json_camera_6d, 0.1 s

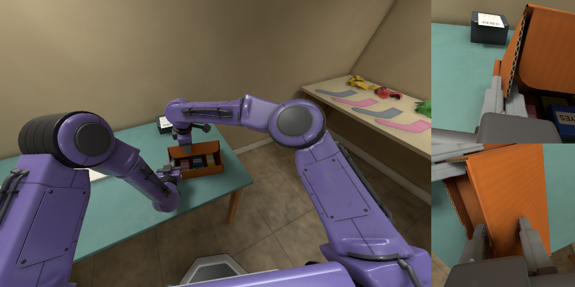R -123 14 639, -3 56 83, -16 -82 55, 39. L -206 78 670, -16 -57 80, 99 -11 12, 6. Base. Camera 637, 0 -69 -72
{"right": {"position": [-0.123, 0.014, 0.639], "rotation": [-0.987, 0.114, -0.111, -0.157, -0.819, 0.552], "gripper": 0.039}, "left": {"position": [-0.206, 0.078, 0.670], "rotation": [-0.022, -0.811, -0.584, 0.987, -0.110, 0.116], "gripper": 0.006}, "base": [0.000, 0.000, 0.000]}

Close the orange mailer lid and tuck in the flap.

{"right": {"position": [-0.123, 0.014, 0.639], "rotation": [-0.987, 0.114, -0.111, -0.157, -0.819, 0.553], "gripper": 0.037}, "left": {"position": [-0.206, 0.078, 0.670], "rotation": [-0.021, -0.811, -0.585, 0.987, -0.109, 0.116], "gripper": 0.000}, "base": [0.000, 0.000, 0.000]}
